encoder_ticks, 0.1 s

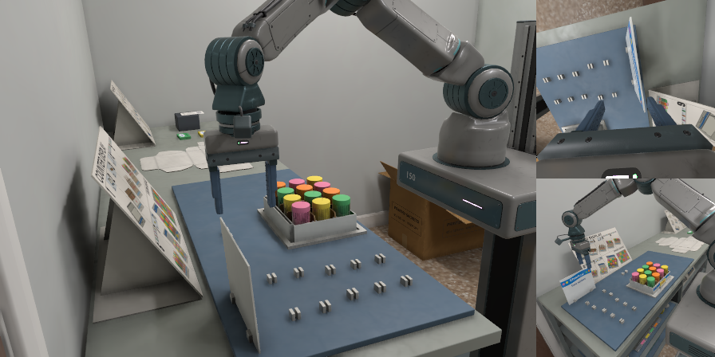R joints 12 49 42 79 -34 65 -48, 648 131 201, -1 0 -100, 99 -13 -1, 76. Torso joints 616. Camera 827 777 467, -31 -90 -32, -94 34 -5
2182,2606,2522,2943,1665,2790,1502,76,616

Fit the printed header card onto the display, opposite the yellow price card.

2152,2650,2530,2865,1647,2822,1437,76,617
